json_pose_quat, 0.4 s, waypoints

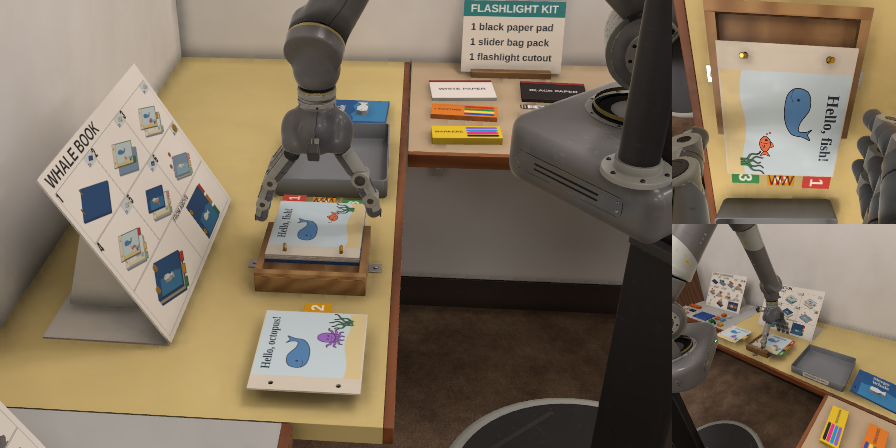R 394 338 87, 1 1 -100, 66 75 1, 152, tips 0 -92 176, 30 89 178, 0 90 178, -30 90 178. Base. Camera -636 1039 804, 69 -50 -52, -59 -81 -1
{"arm": {"position": [0.394, 0.338, 0.087], "rotation": [0.001, 0.353, 0.936, 0.005], "gripper": 0.152, "thumb": [0.000, -0.092, 0.176], "index": [0.030, 0.089, 0.178], "middle": [0.000, 0.090, 0.178], "ring": [-0.030, 0.090, 0.178]}, "base": [0.000, 0.000, 0.000]}

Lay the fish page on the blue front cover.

{"arm": {"position": [0.416, 0.320, 0.060], "rotation": [0.002, 0.353, 0.935, 0.006]}}
